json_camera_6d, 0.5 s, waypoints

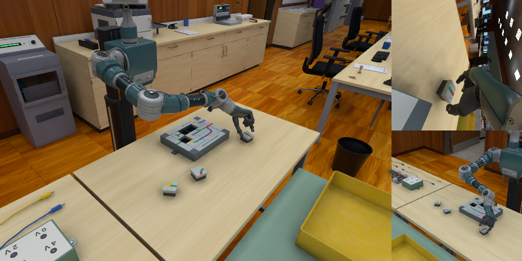R 243 6 1181, 37 93 -2, 78 -30 55, 40, tips 15 9 125, 15 84 126, 6 44 74, -10 40 66, -22 39 60. Base. Camera 1515, 4 -85 -53
{"arm": {"position": [0.243, 0.006, 1.181], "rotation": [-0.508, 0.218, 0.833, 0.777, -0.301, 0.552], "gripper": 0.040, "thumb": [0.015, 0.009, 0.125], "index": [0.015, 0.084, 0.126], "middle": [0.006, 0.044, 0.074], "ring": [-0.010, 0.040, 0.066], "little": [-0.022, 0.039, 0.060]}, "base": [0.000, 0.000, 0.000]}

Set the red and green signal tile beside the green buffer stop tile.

{"arm": {"position": [0.243, 0.018, 1.187], "rotation": [-0.506, 0.221, 0.834, 0.777, -0.303, 0.552], "gripper": 0.013, "thumb": [0.015, 0.022, 0.124], "index": [0.015, 0.069, 0.125], "middle": [0.006, 0.044, 0.073], "ring": [-0.010, 0.041, 0.065], "little": [-0.021, 0.039, 0.059]}, "base": [0.000, 0.000, 0.000]}
